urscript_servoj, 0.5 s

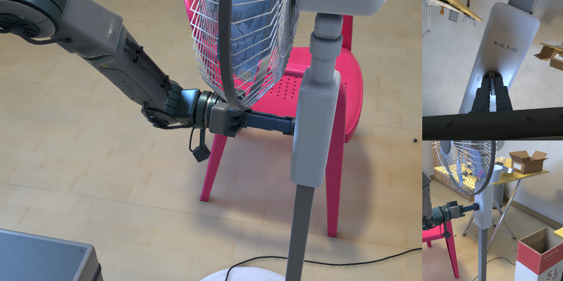R joints 102 70 31 100 4 -79 -55, 152 -700 840, -7 -100 -1, 90 -5 -42, 8. Torso joints 486. Camera -596 -751 1479, 72 18 -67, 22 -98 -2
servoj([1.7767, 1.2255, 0.5460, 1.7516, 0.0617, -1.3736, -0.9600])
rq_move(237)
set_torso([0.486])

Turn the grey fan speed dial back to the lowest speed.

servoj([1.7788, 1.2192, 0.5433, 1.7597, 0.0578, -1.3646, -0.9607])
rq_move(197)
